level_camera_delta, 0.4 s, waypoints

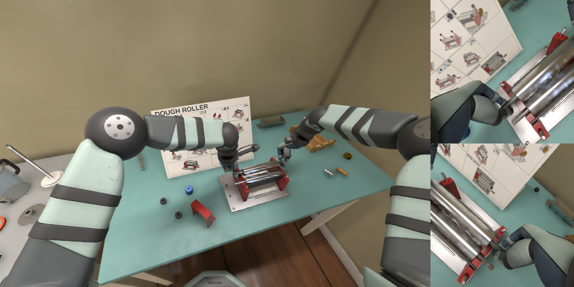R 275 524 393, -5 85 -53, -24 50 83, 0, tips 12 34 103, 14 41 104, 5 38 53, -8 36 47. L 76 524 336, 32 86 -41, 24 -49 -84, 0, tips 15 -33 104, 15 -42 105, 5 -38 53, -8 -36 47. Base. Camera 1480, 0 72 70, 100 0 0

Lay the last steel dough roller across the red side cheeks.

R499510500500502499500t503513495i502485493m500500500r500499501 L500509500500501500500t503484494i501515493m500500500r500500500 B499501500
